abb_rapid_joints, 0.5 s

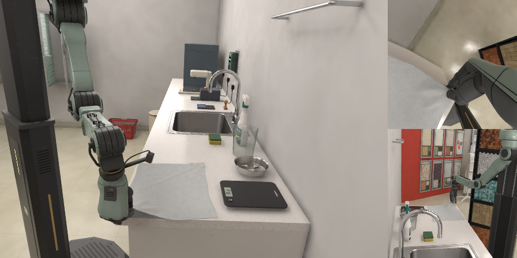R joints 106 35 60 4 -101 35, -25 -553 36, 54 44 -72, -56 -45 -70, 0, tips 19 45 148, 28 60 150, 6 59 149, -16 58 146. Torso joints 801. Camera -399 -1159 543, 69 65 -32, 69 -72 5
MoveAbsJ [106.5,35.0,60.1,4.1,-101.1,35.1], vmax, fine, tool0;
g_MoveTo 0.0;
Set_thumb [19.1,44.9,147.9];
Set_index [27.8,60.0,150.1];
Set_middle [5.6,58.5,148.9];
Set_ring [-16.2,58.2,145.6];
Set_torso [800.5];

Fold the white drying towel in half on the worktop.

MoveAbsJ [100.3,22.9,86.4,-8.8,-100.2,40.9], vmax, fine, tool0;
Set_thumb [21.2,56.0,143.9];
Set_index [26.1,50.1,146.2];
Set_middle [5.9,55.6,147.9];
Set_ring [-16.2,58.1,145.6];
